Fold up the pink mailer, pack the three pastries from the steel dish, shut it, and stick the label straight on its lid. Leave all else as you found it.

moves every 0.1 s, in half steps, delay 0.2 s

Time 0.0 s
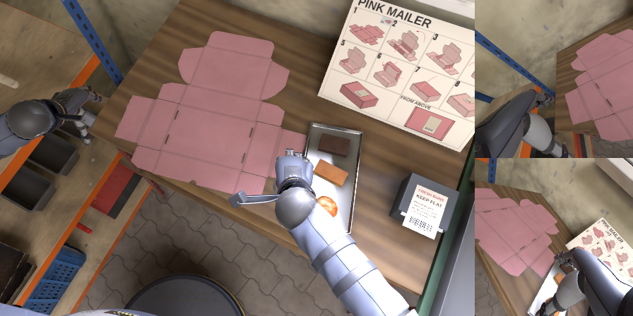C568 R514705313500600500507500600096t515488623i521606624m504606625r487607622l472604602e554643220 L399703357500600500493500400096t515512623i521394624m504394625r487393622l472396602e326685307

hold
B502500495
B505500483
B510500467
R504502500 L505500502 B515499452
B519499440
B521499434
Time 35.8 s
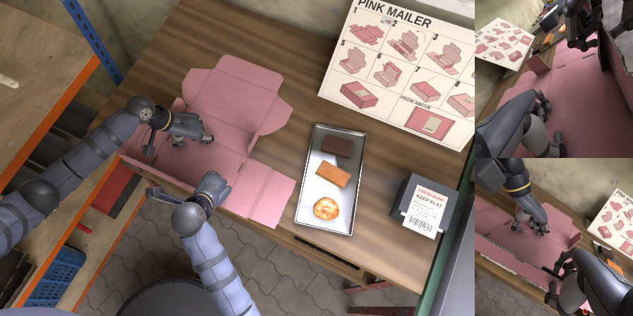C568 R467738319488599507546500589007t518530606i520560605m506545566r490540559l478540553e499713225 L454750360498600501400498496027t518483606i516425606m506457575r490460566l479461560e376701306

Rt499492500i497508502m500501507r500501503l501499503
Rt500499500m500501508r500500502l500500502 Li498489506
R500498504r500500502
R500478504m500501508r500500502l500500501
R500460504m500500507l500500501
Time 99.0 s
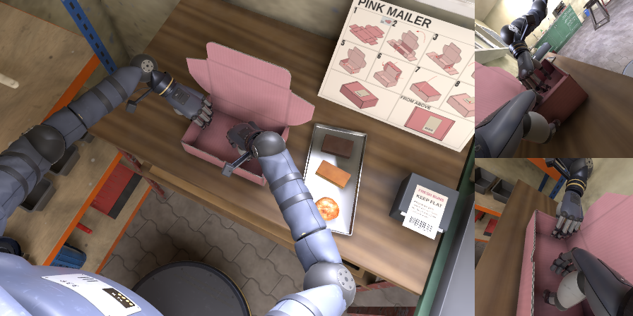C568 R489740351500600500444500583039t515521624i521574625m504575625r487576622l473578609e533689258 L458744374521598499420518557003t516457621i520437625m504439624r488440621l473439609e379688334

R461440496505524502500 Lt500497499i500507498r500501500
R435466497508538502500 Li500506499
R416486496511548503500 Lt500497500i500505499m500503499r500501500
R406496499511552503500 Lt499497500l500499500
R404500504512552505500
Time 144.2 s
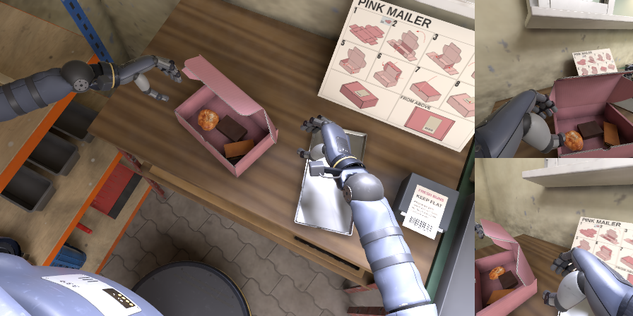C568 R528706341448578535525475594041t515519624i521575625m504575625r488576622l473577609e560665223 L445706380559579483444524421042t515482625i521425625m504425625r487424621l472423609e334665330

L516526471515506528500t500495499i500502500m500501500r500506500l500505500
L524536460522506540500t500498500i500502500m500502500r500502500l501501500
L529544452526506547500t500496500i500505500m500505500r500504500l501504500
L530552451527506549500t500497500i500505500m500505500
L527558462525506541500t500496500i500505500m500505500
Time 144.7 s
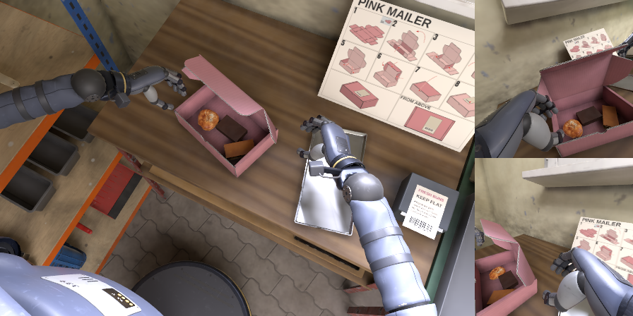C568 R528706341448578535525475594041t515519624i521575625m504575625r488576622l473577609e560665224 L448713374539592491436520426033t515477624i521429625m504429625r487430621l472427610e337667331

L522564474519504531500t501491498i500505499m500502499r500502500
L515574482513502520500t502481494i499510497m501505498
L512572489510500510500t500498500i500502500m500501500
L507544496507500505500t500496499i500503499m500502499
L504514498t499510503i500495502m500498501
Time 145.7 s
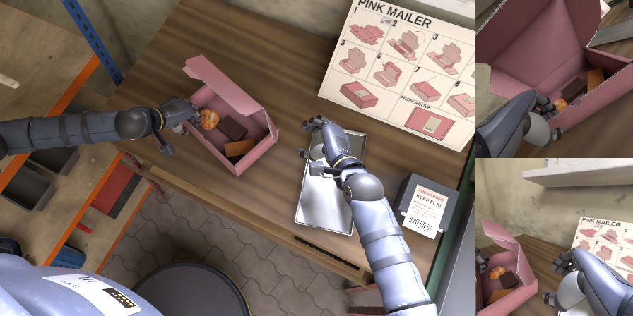C568 R528706341448578535526475593041t515519624i521575625m504575625r488576622l473577609e560665224 L454734366509599510429513431020t515471624i521436625m504435625r487435621l473433610e352680332

R488484482505532509500i500499500m500499500r500497500e479554461 Lt500497500i500505500m500504500r500505500l500506500
R487482480506538511500t500508498i500496499m500497499r500498500e467572461 Lt500496500i500505500m500505500r500505500l500506500
R487480480507544512500t500501500i500499500m500499500 Li500505500m500505500r500505500l500506500
R487478480508548514500t500505499i500497499m500498499 Lt500496500i500506500m500505500r500505500l500505500
R485478481508548514500t500497501i500501501m500500501 L500500496500498500500t500496500m500505500r500505500
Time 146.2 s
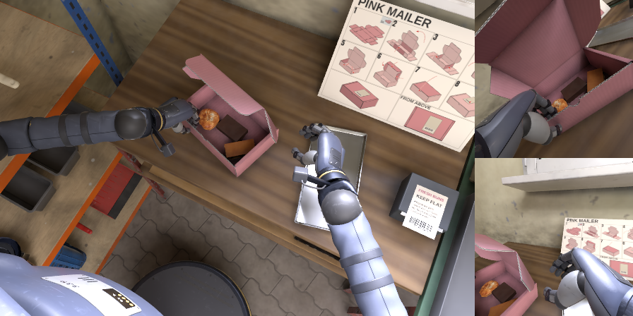C568 R525702337455573551552475582028t515526624i521569625m504569625r487570622l473571609e556676216 L454734366509599510429513431005t515464624i521444626m504443625r487443622l473443610e352680332

R484478479505546513500t500499500 L506500481500492500500t500498500m500505500l500501499
R486480483504540511500t500498501 L511500466500486500500t501490497i500506498m500501499r500505500l500502499e514516497
R492490490504524507500 L516500462500484500500t503477490i499512494m500503497r501503499
Rm500500499 L517500461500484500500t504466482i498518491m500506495r501505498
R498502501 L517500461500484500500i498518491r501506497
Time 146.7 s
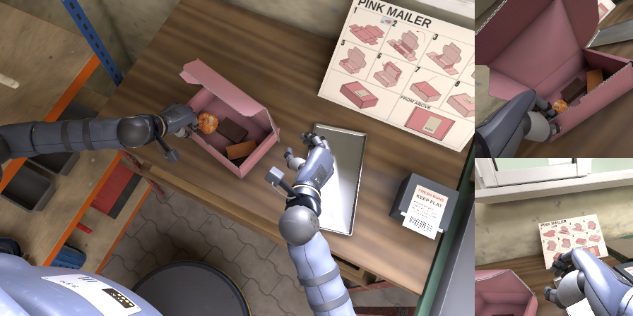C568 R523696333471565571582479553029t515525624i521569626m504569626r487569621l473571609e542695213 L455734362508599510434513426000t515462625i521448626m504447625r487448622l473447609e354682332

L516500462500484500500t504468483i498520490m501508496r501505497l501501500
L513498461500484500500i497521490r501505498
L513498461500484500500l500501500
R500500500 L514500463500486500500m500507497r501504498
L512500468500488500500
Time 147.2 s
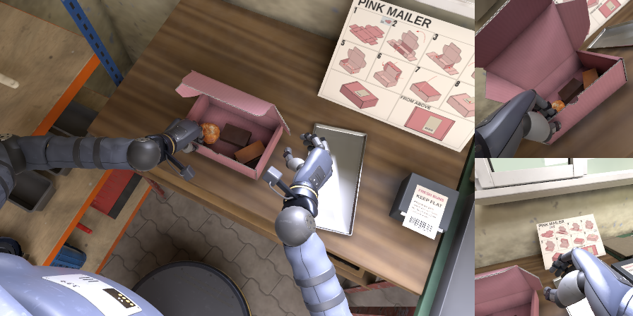C568 R522696333472564571583479552029t515525625i521569626m504569625r487569621l473571609e541696213 L459734351507599511446513417000t516459624i521447626m504448624r488449622l473448609e360690329

L508500482
L503500494501496502500
hold
L500500500500500500500
hold
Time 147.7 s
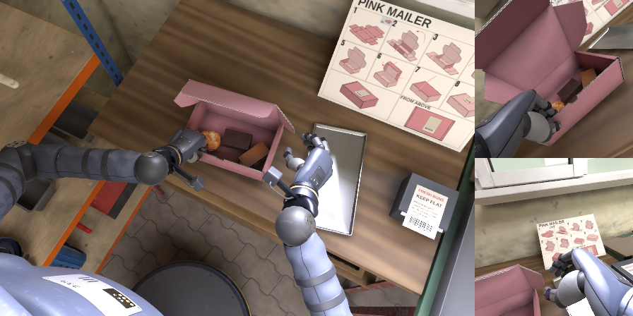C568 R523696333472565571583479552029t515525625i521569626m504569625r487569621l473571609e541696213 L461734345506599512452514413000t516459624i521447626m503448624r488450621l473449609e365694327

hold
R506500531500484500500t500506500i500493500m500496501r500495500l500495500 L499504498t502472486i499520491m501506497r500502499l500501500
R511502562497470499500 L497508499t502475488i499518492m501505497
R504512571499474498500t500506500i500493499m500495500r500495500l500495500e523472551 L498512501t501478490i499516493m501504498
R492526564500484500500t500505500i500493500m500494500r500495500l500495500 L499516503t502480492r500502499
R478536560500492500500t500505500i500494500m500494500r500495500l500495500 Lt502482493i503515494m501503499r500501499
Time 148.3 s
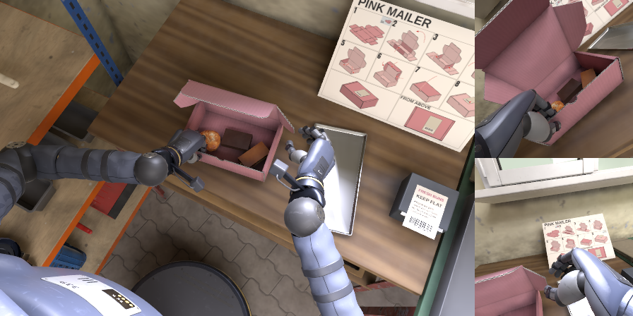C568 R523697339464565567577479561021t515529625i521564626m504566626r487566622l473568609e544693217 L461735345506599512452514413000t515459623i519447626m504448624r488450621l473449609e365694326

R475538555t500505500i500494500m500494500r500495500l500495500 Lt502483493
R483526535t500505500i500493500m500494500r500495500l500495500 Li502514494m500503499r500501500
Rt500505500i500493500m500494500r500495500l500495500 Lt500484494i499513495m500502499
Rt500505499m500494499r500495500l500495500
R500502500501504502500t500502499i500495498m500499499r500493500l500493500 Lt500485494
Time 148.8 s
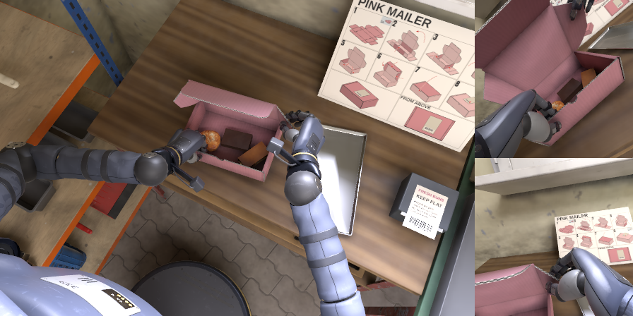C568 R519704353460565564572479567005t515536625i521555626m504557626r487559622l472560609e540695229 L461735346507599513452514413000t516460624i521447626m505448624r488449621l473449609e365694326

R496502500501518502500t501509497i500494498m500499499r500492500l500492500
R489504497500536504500t502516494i499492497m501498498
R481504494502550508500t502520492i499492496m501497498r501497499
R477504495504556507500r501496498e399560528
R475504496503548505500i500491497m500498500
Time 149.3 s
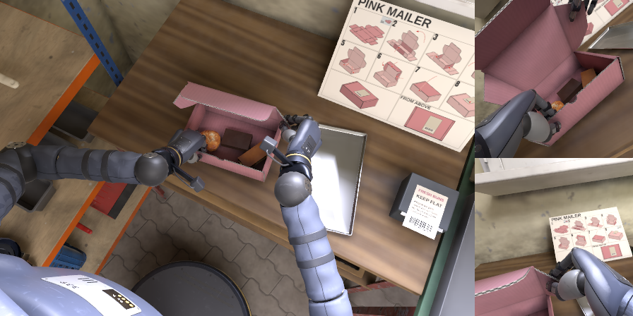C568 R519705353465565568578479560000t515537625i521550626m504553625r487551622l472551609e533701230 L461735346506599513452514413000t515460624i520447626m504447624r487449622l473449609e365694326

R476504497503536505500r501496498
R484502500502520504500t502518493i499490496m500497499 Lt500486495m500502500
hold
R496502502498502501500
hold
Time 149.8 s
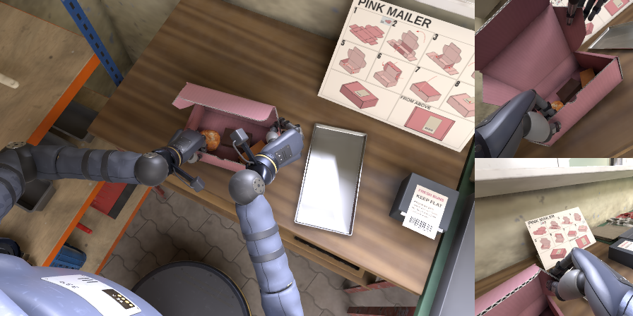C568 R514705351492561579596483522000t516539624i522552626m504552625r487550622l472549609e513712236 L461735346506599513452514413000t516459623i520447626m504447625r487450621l473449609e365694326

hold
R494502497499492498500t501513496i499491497m500498499r500497499
R488502491499482498500t500505499i500497499m500499500r500499500
R487504489498464496500t500499500i500500499m500501500r500501500l500501500
R487504493497450495500t500497500i500504501m500502500r500503500l500503500e581468460
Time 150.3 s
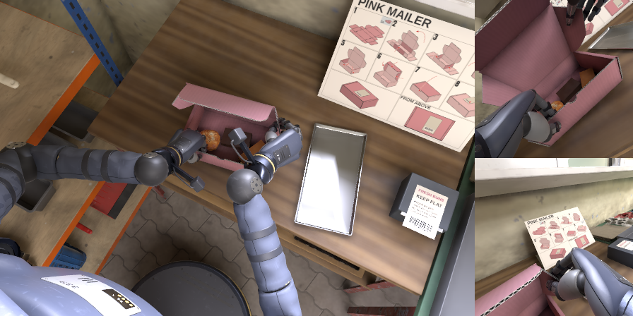C568 R514706351492562578596483523000t516539624i521553626m504552624r487550622l472549609e513712236 L461735346507599513452514413000t515460624i520447626m504448625r487450621l473449609e365694326

R485506494496444493500t500496500i500504501m500503500r500505500l500504500e593452465
R481508494496444493500t500495500i500503500m500505500r500505500l500505500 Lt499486495i500514494m500502499
R478506498497448495500t500488500i499508497m500512501r500515500l499515500
R473506501495452496500t499482500i499509494m500515500r501518500l499522501 Lr500502499
R475502505496460497500t498483499i500513493m500513500r501513499l500519500 Li499513495m500501499
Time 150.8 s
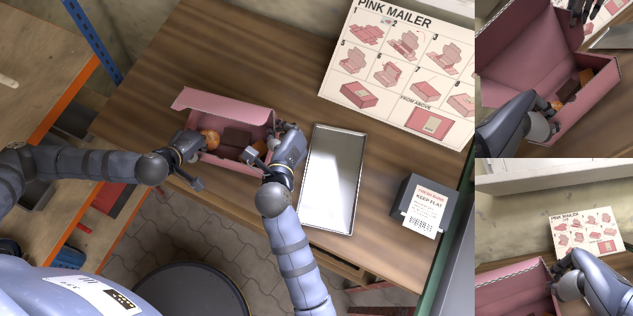C568 R511706348465565568577479560011t516535624i521565629m504556625r487554622l472553609e532703227 L461735346506599513452514413000t515460624i520447626m504448625r487450621l473449609e365694326

R482502505498468496500i501510494m500510500r500510499l501512500
R508504489498472496500t500498500i501505497r500506500l501505499
R536504474498476496500t500502500i501498499
R556500476495476496500i502496501r500502500
R563496490493474492500t500502500i501492503
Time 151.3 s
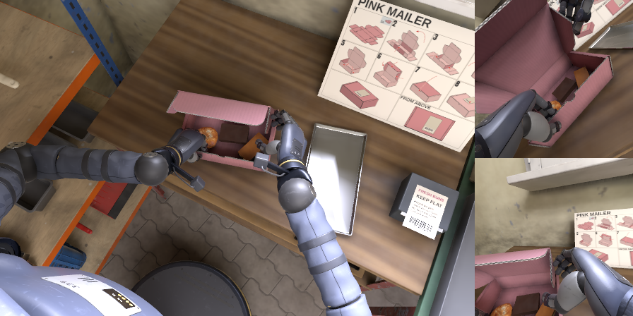C568 R507707347448568552553478582050t515515624i520586621m504574625r488574621l472577609e546690226 L461735346506599513453514413000t516459624i522445626m504448625r487452621l473449609e365694326

R563494502493476488500i500492504
R555492513493476488500
R546490518495474487500e512458530
R537488518495476487500e500488525
R517494511496484493500e496502518 Lt498488495
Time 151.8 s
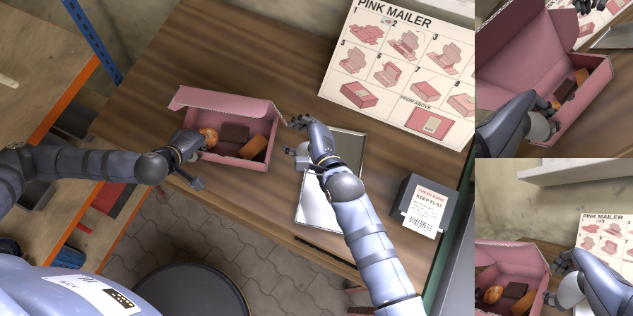C568 R522707344444575536531479593042t515518624i521576625m504575625r488576621l472577609e559666227 L461735346507599513453515413000t516459624i522445627m504447625r487452621l473449609e365694326

R507496505e499500510
R503500501499498498500
hold
hold
hold
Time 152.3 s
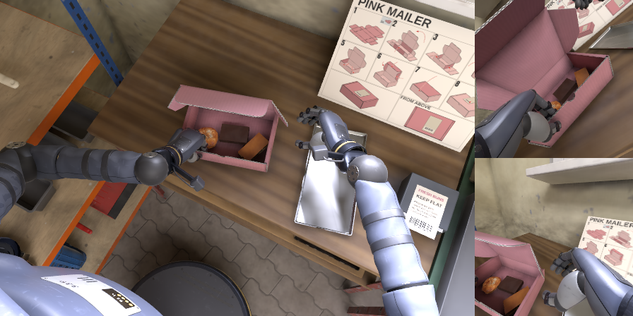C568 R527705346445579527518479596041t515519624i521575626m504575625r488576621l472577609e559665231 L461735346507599513453515413000t516459623i522445627m504447625r487452621l473449609e365694326

hold
hold
R502502504
hold
Lt497489496i498515494m500501500
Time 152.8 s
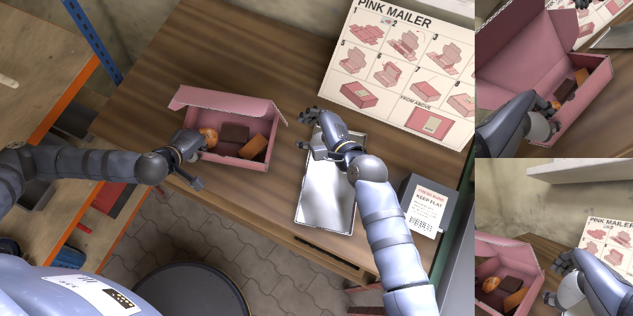C568 R527705346445579527518479596041t515519624i521575626m504575625r488576621l472577609e559665231 L461735346507599513453515413000t516459623i522445627m504447625r487452621l473449609e365694326

hold
hold
R507502492504504498500 L498504496i500516494
R513502482506506499500 L498498496
R515504478506508499500 L498498496498508501500t498488496i500517493
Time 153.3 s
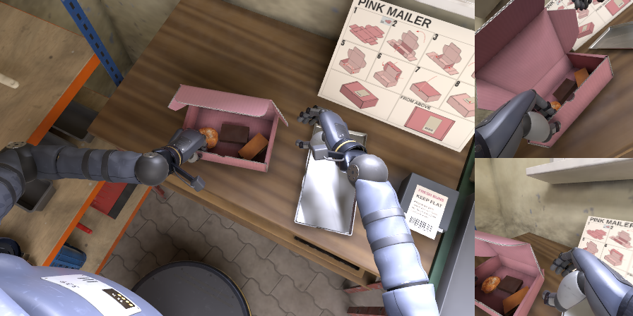C568 R527705346445579527518480596041t515519624i521575626m504575625r488576621l472577609e559665231 L461735346507599513453515413000t515459623i520445626m504447625r487451621l473449609e365694326

R512502480505508497500 L501500497500514500500
R504502486 L500500500500518500500i497515494m500503498
L500500500500518500500t496486494i496513494
R501500502 L498500501500516500500
L498500501500514500500
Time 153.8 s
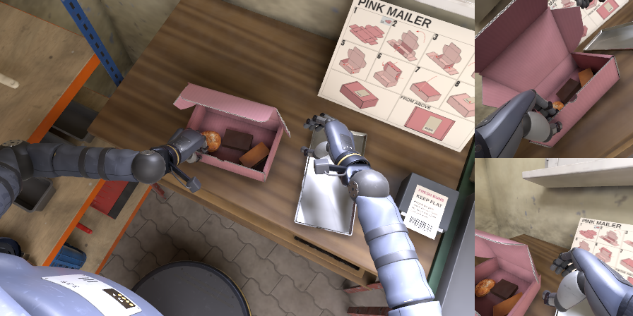C568 R530706342449579534523475594041t515519624i521575626m504575625r488576621l472577609e560664225 L461735345507599512445514417000t517461624i523447626m504448625r487451621l473449609e363693327

L500500500500510500500e491486509
L500500500499506498500
hold
hold
hold
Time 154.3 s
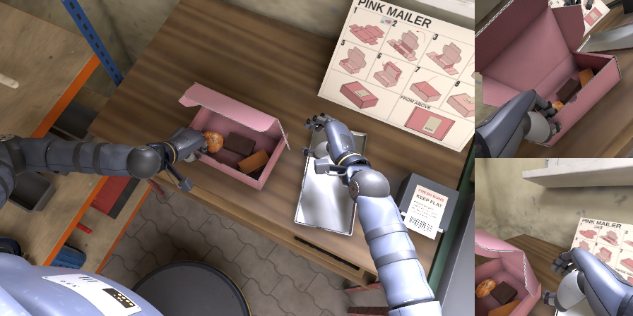C568 R530706342448579534523475594041t515519624i521575626m504575625r488576621l472577609e560664225 L461735345508599511437513424000t516461624i522447626m504449624r487451621l473449609e360690329

Lt498487495i498515494r501502499
R499500498
hold
R499500498
hold
hold
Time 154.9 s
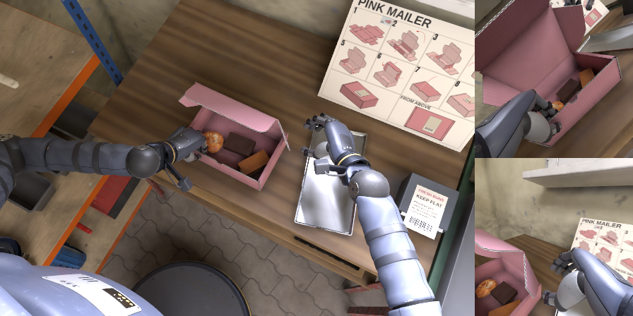C568 R530706342448579534523475594041t515519624i521575626m504575625r488576621l472577609e560664225 L461735346508599511437513424000t516461624i523447626m504449624r488451621l473449609e360690329

hold
Lt498491497i498509496m500501499r500501500
Lt499498499i499502499m500501500r500501500
Lt500501500i500499500m500499500r500499500l500499500
Lt500502500i501498500m500497500r500497500l500497500
L500500500t500503500i501497500m500496500r500496500l500496500
Lt500505500i500493499m500493500r500492500l500493500
Lt499514500i499486499m500487501r500484501l499485500
Lt499517500i499482499m500482501r500481501l499482501
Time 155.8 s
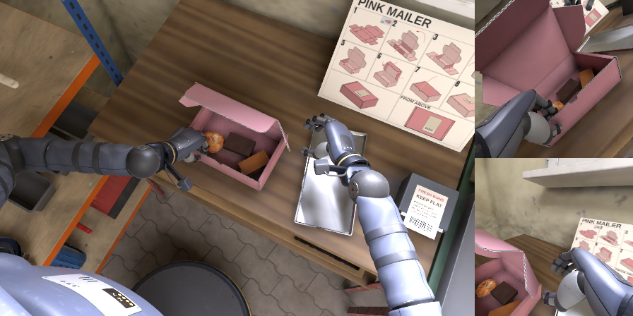C568 R530706342448579534523475594041t515519624i521575626m504575625r488576621l472577609e560664224 L461735345508599510436513424004t516464624i523444626m504445624r488448621l473446609e360690329

Lt499513500i499486500l500483500
Li499493500m500491500r500490500l501489500
hold
hold
L498488501
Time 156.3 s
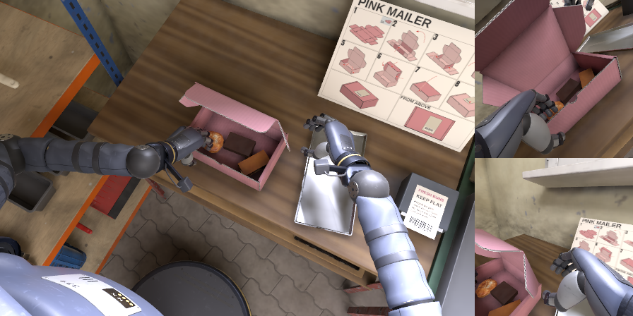C568 R530706342448579534523475594041t515519624i521575626m504575625r488576621l472577609e560664224 L461735345509599510436513424040t515481624i522425625m504426625r488426622l473424609e360690329

L496452505499500498500
L484426513494502494500
L461432533485506485500
L438448550478508476500
L425458559472510470500
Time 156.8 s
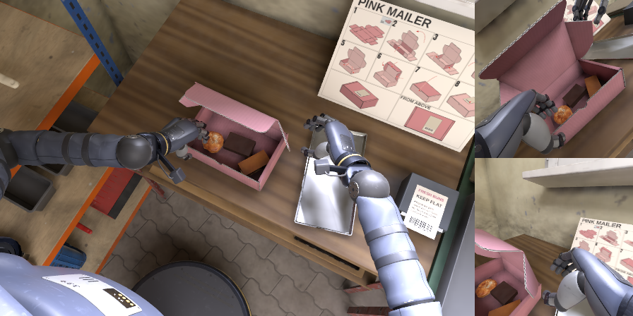C568 R530706342448579534523475594041t515519624i521575626m504575625r488576621l472577609e560664224 L459724347512599507436513424041t515482624i521425625m504425625r488425622l473423609e358686331

R496498502 L427462563471510468500
R492496507496498500500 L448466567475510471500
R490496510492496498500 L470470571479512475500
R489498513491496496500 L498472579482512480500
R487498514491498496500 L522472586483514482500
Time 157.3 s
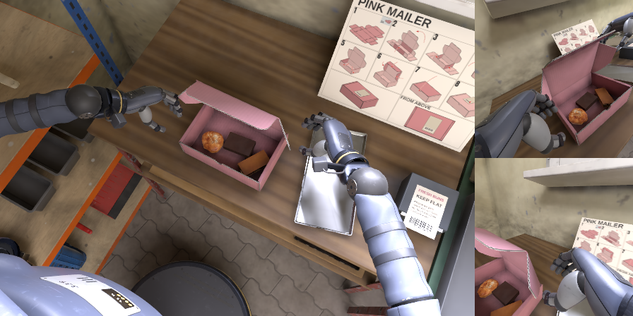C568 R529705343448579532522477595041t515519624i521575626m504575625r488576621l472577609e560664225 L444713363536591482432513428041t515482624i521425625m504425625r488425622l473423609e334667328

R485496515491498496500 L547474573490512485500
R487494514491496496500 L563474552496506493500e571512538
R491494509 L552482528499502498500e552504528
R496498502497500499500 L526492511e526500513
L505498502500500500500
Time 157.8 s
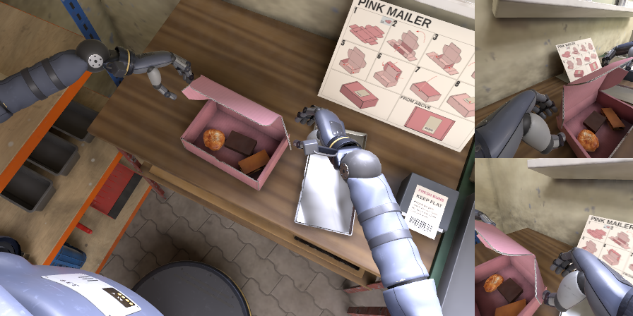C568 R526704346450583524519483597041t515519624i521575626m504575625r488576621l472577609e560662232 L452706380544584469427514433041t515482624i521425625m504425625r488425622l473423609e345667336

hold
hold
hold
hold
R500500500 L502500499
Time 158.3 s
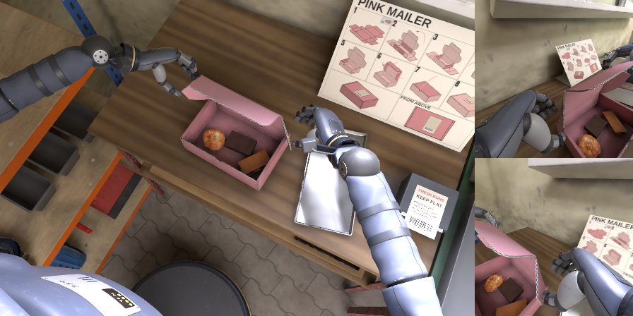C568 R525704346451584523519485597041t515519624i521575626m504575625r488576621l472577609e559662233 L455705382544584469427514433041t515482624i521425625m504425625r488425622l473423609e349667338

R501498502498502501500 L507498508500502500500
R502496508495506503500 L523494526496506502500
R500496509495508503500 L533492532495508503500
R490500503496506502500 L528496510496506502500
R479504495 L516500484
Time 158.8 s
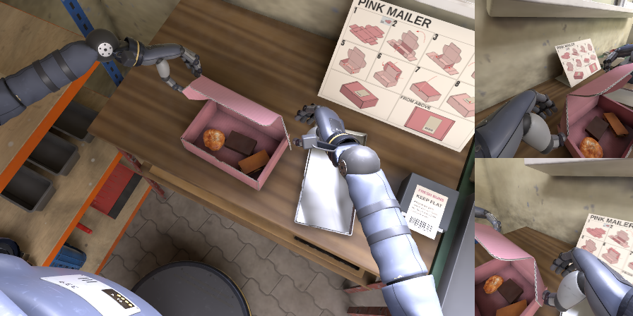C568 R525703347450584523522487597041t515519624i521575626m504575625r488576621l472577609e559662234 L459704385543584466425512435041t515482624i521425625m504425625r488425622l473423609e353668339

R469502494 L511502474
R464502497 L511502474
R465504503e497502511 L517502477
R468504508e496502514 L523504480
R473502513e495502516 L526500486
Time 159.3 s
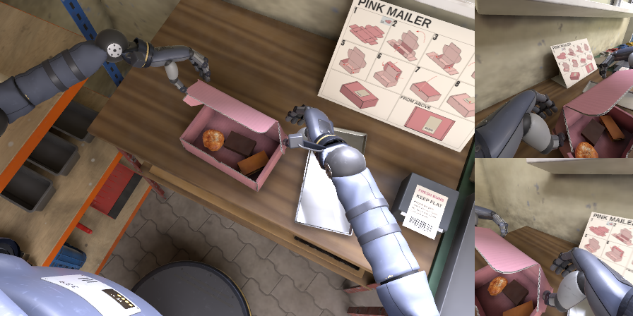C568 R519704347450584523524488596041t514519624i521575626m504575625r488576621l472577609e559662235 L463705381542584465424511436041t514482624i521425625m504425625r488425622l473423609e357669341

R479500512 L520498491
R488498507t502501501 L511500494
Lt502499501
R496500502t503502501
R498500501t504502500
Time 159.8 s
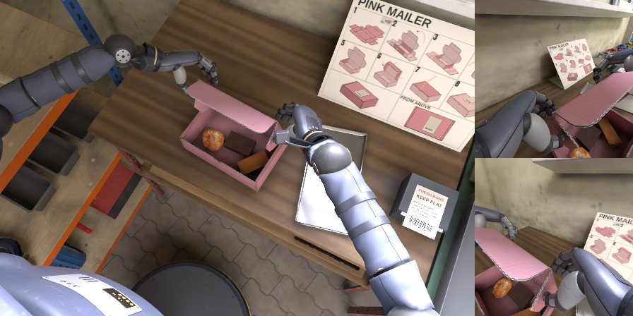C568 R514705349450584522524488596043t513517624i521575626m504575625r488576621l472577609e558663239 L468705378542584465424511436042t514482624i521425625m504425625r488425622l473423609e359669341

Rt504503500 Lt503498500
hold
Rt504503500
hold
R496502497502500499500t504502499 L498502496
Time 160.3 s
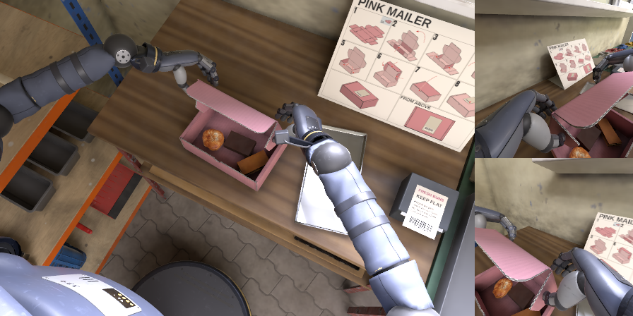C568 R513705349450584522524488596042t514518625i521575626m504575625r488576621l472577609e558663239 L468705378542584465424511437041t515481625i521425625m504425625r488425622l473423609e359669341

R485512481509502495500t504502499 L485512485507502496500
R471524464516504491500 L473524471515504490500t502500500
R469530456519502489500 L468528463520502487500
R472534458520500487500t502500500 L471532464520500487500
R478540464520500487500 L477538467520500487500
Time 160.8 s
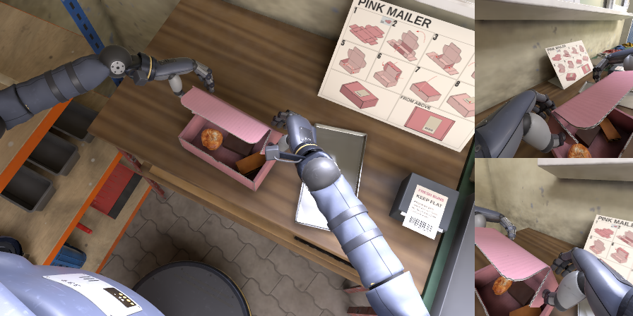C568 R510708345454584530524480595040t516520624i521575626m504575625r488576621l472577609e558666234 L464709374545584470423519439041t515481625i521425625m504425625r488425622l473423609e354671339

R482544471521500488500t501499500 L481544469520500487500e464514472
R487544475519500489500 L484544475518500488500t501500500
R488540479517500489500t500499501 L485542481515500490500i499501501m500501501
R492528486510500492500t498499501 L491530487509500495500
R497514495505500497500 L497516495504500498500i499501500
